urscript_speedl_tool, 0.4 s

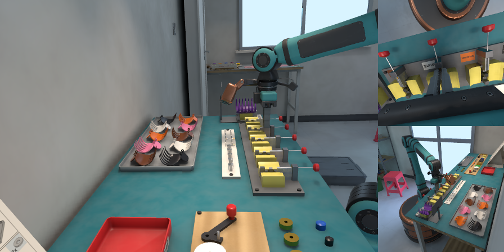R 256 308 989, 0 100 0, -10 0 -100, 6. Camera 365, -2 29 96, 100 5 0

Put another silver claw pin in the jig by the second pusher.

speedl(in_tool([-0.196, 0.078, -0.016, 0.01, 0.29, -0.02]), a=5)
rq_move(219)
